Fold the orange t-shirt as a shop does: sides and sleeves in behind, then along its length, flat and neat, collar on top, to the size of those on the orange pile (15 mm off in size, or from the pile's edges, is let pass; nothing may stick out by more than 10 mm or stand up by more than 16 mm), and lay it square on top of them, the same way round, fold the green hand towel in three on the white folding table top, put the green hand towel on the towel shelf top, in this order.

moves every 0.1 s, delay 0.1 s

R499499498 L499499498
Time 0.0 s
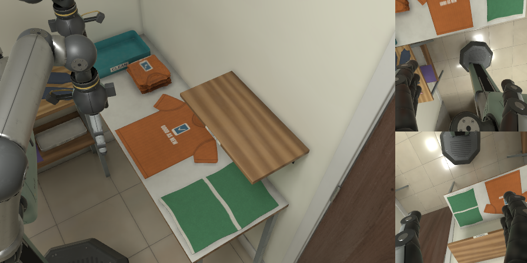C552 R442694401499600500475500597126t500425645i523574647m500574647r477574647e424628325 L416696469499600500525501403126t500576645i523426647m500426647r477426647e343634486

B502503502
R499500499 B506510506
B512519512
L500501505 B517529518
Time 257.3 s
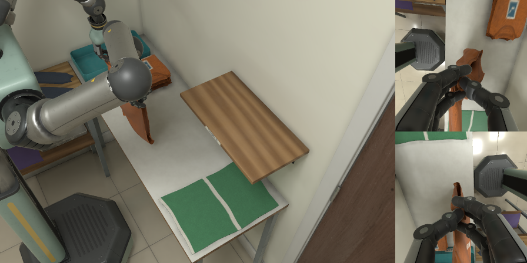C552 R454754477500600500414500449000t500495643i523495643m500512650r477495643e464659406 L418754539501600507586496551000t500506644i523506643m500490650r477503643e362658577

hold
hold
hold
hold
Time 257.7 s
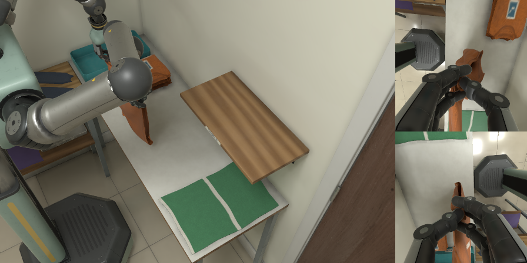C552 R454754478500600500414500449000t500495643i523495643m500512650r477495643e464659406 L418754539501600507586496551000t500506644i523506643m500490650r477503643e362658577

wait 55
R498499499 L498499499
R493499496499500501500 L493499496499500501500
R487499493498500502500 L487499493497500503500
R483500491498500503500 L483499492496500504500
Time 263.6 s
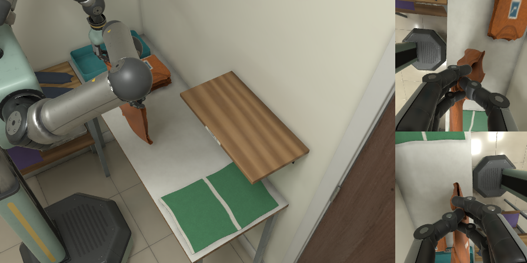C552 R453754477498600499414498449000t500496643i523495643m500512650r477495643e464659406 L416754538499600506586498551000t500506644i523506643m500490650r477503643e361658577

R481500490498500504500 L481500491495500504500
R481500490497500505500 L481501490495499504500
R481501490497500505500 L481501490495499505500
R481502490497500505500 L480502490495500505500
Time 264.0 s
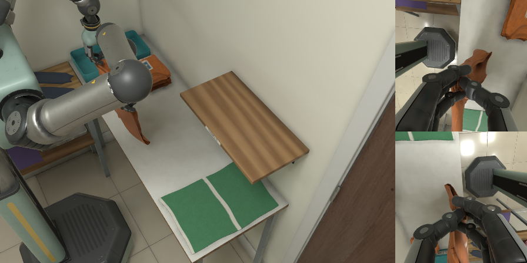C552 R445754473492600495414491449000t500496643i523495643m500512650r477495643e465660405 L408754534493600499586506551000t500506644i523506643m500490650r477503643e358660580

R480502490497500505500 L480502490494500506500
R480503490497500505500e501501502 L479504490494500506500e495505505
R480506490496500506500 L480506490495500506500e497505504
R479511490496500507500 L479511490496500506500e501509505
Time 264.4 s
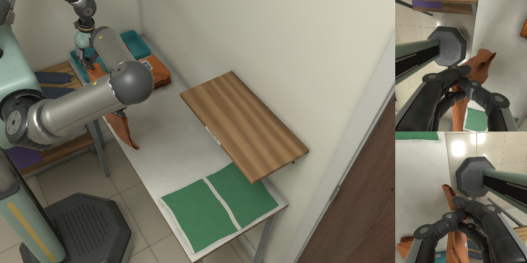C552 R436756469485598491415482450000t500496643i523495643m500512650r477495643e465661405 L399756530485598491584518550000t500506644i523506643m500490650r477503643e355662582

R478518489496500507500 L479518490496500507500e506513506
R481523490496500507500 L481523490496500507500e509515506
R484527492496500507500 L484527492496500507500e512517506
R490527496497500505500 L489528496497500505500e512518506
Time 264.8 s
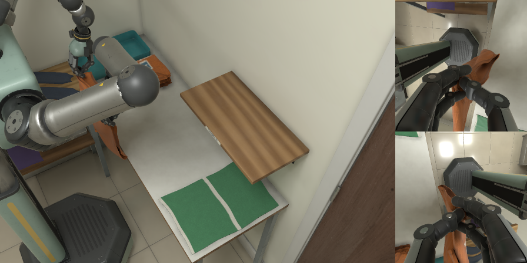C552 R427764464475596485418470451000t500496643i523495643m500512650r477495643e468666408 L391764526475596485582529549000t500506644i523506643m500490650r477503643e357667585

R494528499 L493529498e512518505
R497531501 L495531500e511518505
R497532501501499499500 L496532500500499499500e511519504
R497533501 L496534500501499499500e512521504
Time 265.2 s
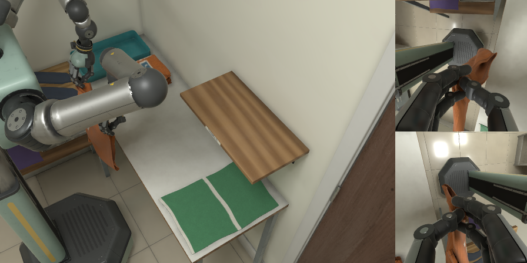C552 R425778464472594483419467451000t500496643i523495643m500512650r477495643e472674414 L388778525471594483581533549000t500506644i523506643m500490650r477503643e362675587

R499533501501500499500 L497534501e513519502
R499530501502500498500 L498530501502499498500e510518502
R500525502503499497500 L500526502502499497500e508516501
R507521505503498496500 L503522504503498496500e506513501
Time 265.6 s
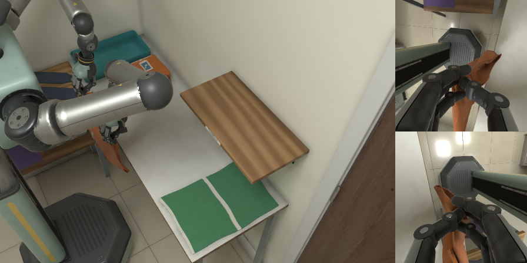C552 R425792465474595484419469450000t500496643i523495643m500512650r477495643e475683420 L387792526473595484581531550000t500506644i523506643m500490650r477503643e367683588

R515519510504497495500 L509519507504497494500
R522517514505497494500 L515516511505497494500
R525515517505497494500 L518515512505497494500
R525513516504498494500 L518514511504498495500
